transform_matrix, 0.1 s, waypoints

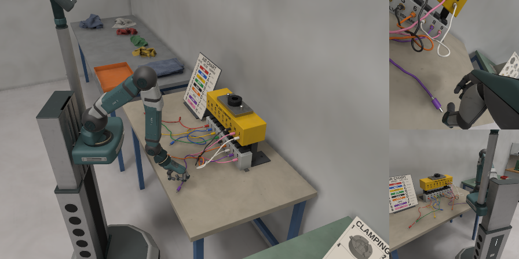R 427 -47 889, -3 0 -100, 99 -16 -3, 15, tips 17 26 106, 17 68 108, 6 43 74. Base. Camera 516 -1315 2060, 0 83 -56, 100 0 -1
matrix: 0.163 0.986 -0.026 0.427 0.987 -0.163 0.001 -0.047 -0.003 -0.026 -1.000 0.889; gripper: 0.015; thumb: 0.017 0.026 0.106; index: 0.017 0.068 0.108; middle: 0.006 0.043 0.074
base: 0.000 0.000 0.000

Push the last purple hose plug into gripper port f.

matrix: 0.126 0.991 -0.036 0.428 0.991 -0.128 -0.027 -0.048 -0.032 -0.032 -0.999 0.889; gripper: 0.016; thumb: 0.017 0.025 0.106
